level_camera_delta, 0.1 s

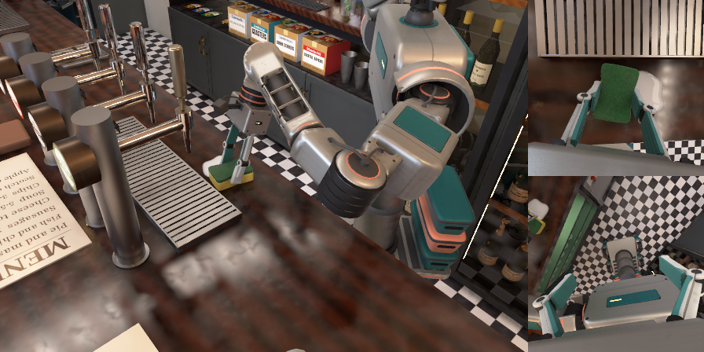R 110 298 1146, 0 100 0, 10 0 99, 144. L -77 620 808, -30 94 -16, -46 1 89, 55. Camera 649, 0 62 78, 100 0 0

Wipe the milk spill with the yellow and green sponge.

R499500500500500500500 L477503529500500500498
